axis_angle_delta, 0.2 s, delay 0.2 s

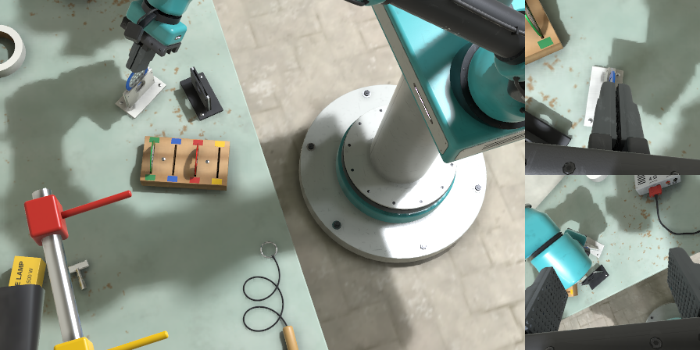R 435 -273 346, 73 1 -68, -33 -87 -37, 94. L 637 -84 111, 57 35 -74, 54 -84 2, 1. Camera 688 604 1287, -15 -33 -93, -94 33 4

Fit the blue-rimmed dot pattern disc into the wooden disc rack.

left position: -0.3 2.3 4.4; rotation: -0.01 0.00 1.00 4.1; gripper: 0.0
